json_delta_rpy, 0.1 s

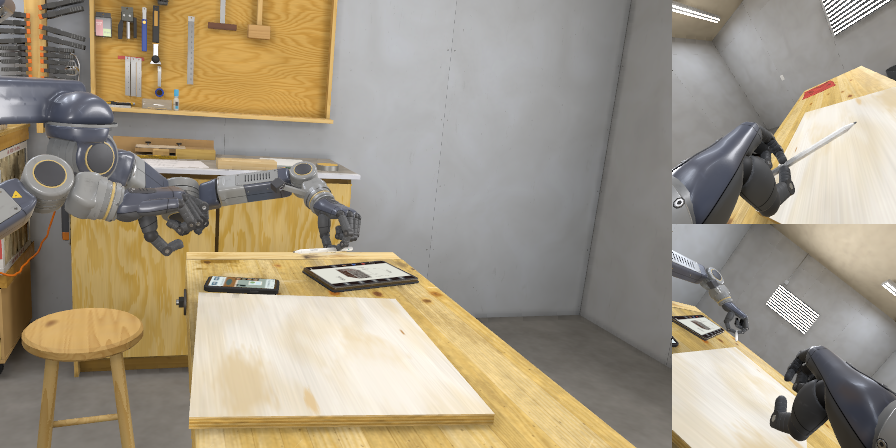R 430 152 208, 33 50 -80, 46 66 59, 12, tips 17 28 107, 17 66 108, 6 43 74, -10 40 66, -22 39 60. L 494 526 129, 37 -33 -87, -85 24 -46, 0, tips 18 -36 106, 19 -53 108, 6 -45 63, -10 -43 56, -22 -42 51. Camera 1112 -571 468, -49 85 -21, 86 51 7

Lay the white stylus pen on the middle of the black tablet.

{"left": {"position": {"x": -5.1, "y": 13.5, "z": -3.0}, "rotation": {"roll": 0.2, "pitch": 1.3, "yaw": 3.8}}}
